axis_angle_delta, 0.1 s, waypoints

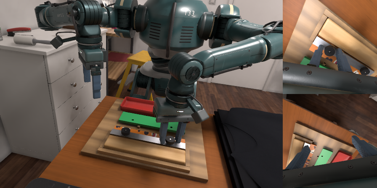R 449 -203 143, 0 1 -100, -78 -62 -1, 110. L 517 59 55, -1 -1 -100, 36 -93 0, 35. Base. Camera 936 34 400, -88 -14 -46, -20 98 8

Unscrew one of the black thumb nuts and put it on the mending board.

right rotation: 0.93 0.26 -0.27 0.6
left position: 0.0 0.0 0.0; rotation: 0.00 -0.02 -1.00 16.3
base: 0.0 0.0 0.0
